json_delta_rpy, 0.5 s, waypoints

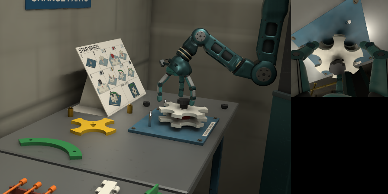R 273 234 106, 0 0 -100, -34 -94 0, 122, tips 0 -68 153, 59 34 153, -62 36 152. Base. Camera -835 1118 485, 80 -54 -26, -54 -84 5

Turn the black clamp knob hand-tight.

{"arm": {"position": {"x": 18.5, "y": 37.5, "z": -0.2}, "rotation": {"roll": 0.2, "pitch": 0.1, "yaw": -0.2}, "grip": 0.81, "thumb": {"thumb_x": 0.0, "thumb_y": -0.1, "thumb_z": 0.0}, "index": {"index_x": -0.7, "index_y": -0.1, "index_z": -0.4}, "middle": {"middle_x": 3.8, "middle_y": -2.3, "middle_z": 0.5}}, "base": {"forward": -0.1, "left": 0.0, "turn_left": 0.0}}
